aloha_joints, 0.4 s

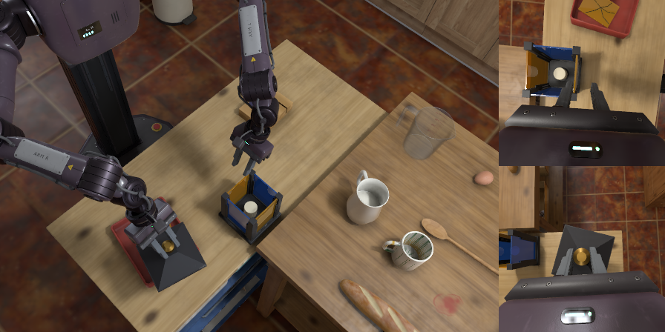R joints 80 34 -69 66 -72 -23 -77, 711 -210 248, 48 8 -88, 16 -99 0, 29. L joints 101 23 -118 66 -52 32 -122, 628 93 192, 4 -37 -93, -100 -10 0, 34. Torso joints 785. Base. Camera 1083 -336 1353, -33 34 -88, 65 76 5
[1.766, 0.403, -2.058, 1.154, -0.915, 0.552, -2.136, 0.31, 1.400, 0.591, -1.196, 1.151, -1.259, -0.408, -1.339, 0.27, 0.785, 0.000, 0.000, 0.000]

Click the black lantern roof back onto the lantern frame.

[1.837, 0.700, -2.038, 1.437, -0.985, 0.485, -2.207, 0.45, 1.409, 0.430, -1.217, 1.142, -1.259, -0.441, -1.295, 0.00, 0.784, 0.000, 0.000, 0.000]
